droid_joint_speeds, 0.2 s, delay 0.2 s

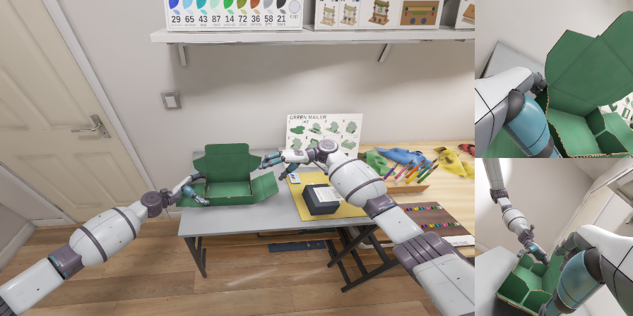R joints 45 39 -28 77 122 -77 -85, 678 -205 943, 3 64 -77, 2 77 64, 103, tips 21 -13 152, 29 127 154, 5 94 151. L joints 40 45 -53 89 130 -18 -7, 678 95 846, -3 -94 -35, -100 2 2, 119, tips 21 20 147, 31 -139 146, 7 -140 149. Torso joints 539. Base. Camera 149 -6 1523, 74 -6 -67, -8 -100 0

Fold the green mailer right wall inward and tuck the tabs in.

[0.00, 0.00, 0.00, 0.00, 0.00, 0.00, 0.00, 0.00, 0.000, 0.000, 0.000, 0.000, 0.000, 0.000, 0.000, 0.029, 0.003, 0.00, 0.00, 0.00, 0.00, 0.00, 0.00, 0.00, 0.00, 0.000, 0.000, 0.000, 0.000, 0.000, 0.000, 0.000, 0.000, 0.000, 0.000, 0.000, 0.000, 0.00]
